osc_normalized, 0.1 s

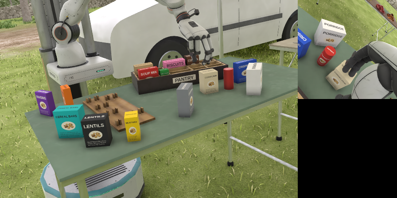R 582 463 143, -1 -1 -100, 100 1 -1, 59, tips 21 26 177, 33 107 178, 9 106 178, -14 58 94, -30 56 84. Base. Camera 1697 -414 491, -83 43 -34, 50 86 -12

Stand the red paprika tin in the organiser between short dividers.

[0.119, 0.093, 0.002, -0.001, -0.001, 0.069, 0.13, 0.000, 0.000, 0.000, 0.000, 0.000, 0.000, 0.000, 0.000, 0.000, 0.000, 0.000, 0.000, 0.000, 0.000, 0.000, 0.000, 0.000, 0.000]
